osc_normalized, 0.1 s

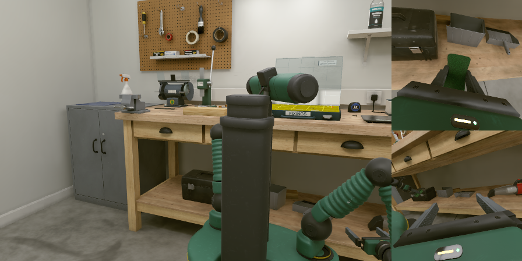R 252 -340 266, 85 52 -7, 52 -85 2, 110. L 502 360 205, 69 -5 -73, -12 -99 -4, 48. Base. Camera -1030 -405 879, 81 56 -17, 57 -82 -1

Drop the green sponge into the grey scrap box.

[0.000, 0.000, 0.000, 0.000, 0.000, 0.000, -1.00, 0.148, -0.046, 0.000, -0.028, -0.047, 0.011, 0.17, 0.000, 0.000, 0.000]
